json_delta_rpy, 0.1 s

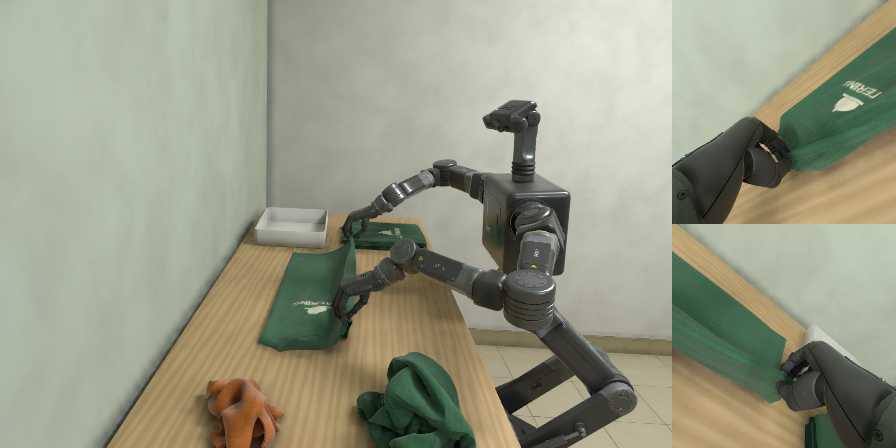R 505 -305 86, 19 0 -98, 98 0 19, 1, tips 16 45 121, 21 62 125, 4 61 124, -12 56 122, -28 58 109. L 511 306 85, 18 1 -98, -98 0 -18, 1, tips 15 -44 122, 18 -60 125, 4 -60 125, -12 -55 122, -28 -56 109. Base. Camera 515 1469 678, 3 -96 -29, -100 -5 5

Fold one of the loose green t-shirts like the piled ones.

{"right": {"position": {"x": -6.1, "y": 0.4, "z": -7.1}, "rotation": {"roll": 0.1, "pitch": -0.2, "yaw": 0.0}, "grip": 0.00}, "left": {"position": {"x": -5.8, "y": 0.4, "z": -7.2}, "rotation": {"roll": 0.0, "pitch": -0.2, "yaw": 0.0}, "grip": 0.00}}
